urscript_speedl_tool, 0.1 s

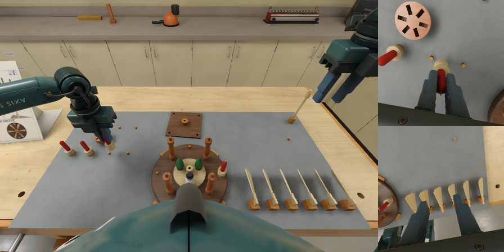R 333 232 312, 0 100 0, 100 0 -1, 36. L -277 418 336, 0 100 0, 100 0 0, 13. Base. Head 0 47. Camera 523, 0 73 68, 100 0 0

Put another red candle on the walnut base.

speedl(in_tool([0.000, 0.000, 0.000, 0.00, 0.00, 0.00]), a=5) # right
rq_move(171) # right
speedl(in_tool([0.002, 0.228, -0.021, 0.00, 0.00, 0.00]), a=5) # left
rq_move(255) # left
set_base([0.000, 0.000, 0.00])
set_head([0.00, 0.00])
